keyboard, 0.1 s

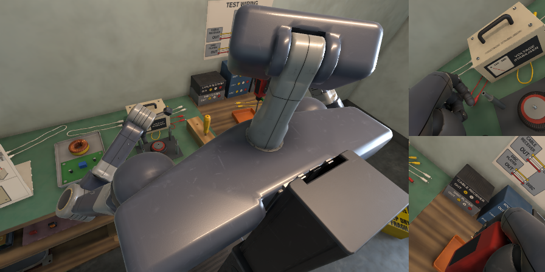R 278 468 743, 0 100 0, -49 0 87, 36, tips 16 13 124, 20 64 127, 3 63 126, -13 56 122, -28 56 109. L -210 626 556, 0 100 1, 56 1 -83, 28, tips 16 -17 115, 16 -75 110, 6 -44 74, -10 -40 65, -22 -39 59. Base. Camera 789, 6 73 68, 100 -8 0

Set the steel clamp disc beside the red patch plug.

R> x15 L> d14 f10 w11 k1 e3 z4 thumb 1 -4 -2 index 0 3 0 middle -1 0 0
